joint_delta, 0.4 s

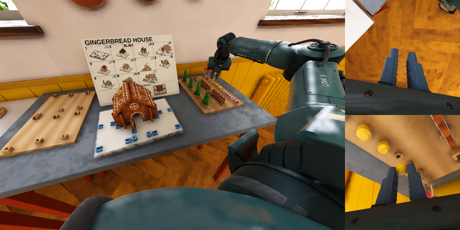R joints 118 68 -122 67 -94 71 -140, 527 -611 63, 28 -28 -92, 67 74 -1, 17. L joints 167 61 -134 93 123 -115 136, 348 390 291, 0 1 -100, -94 -35 0, 15. Torso joints 250. Base. Head -32 43. Camera 100 -45 364, 62 -39 -68, -53 -85 0

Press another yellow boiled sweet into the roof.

R570498526629477623486496 B500500500
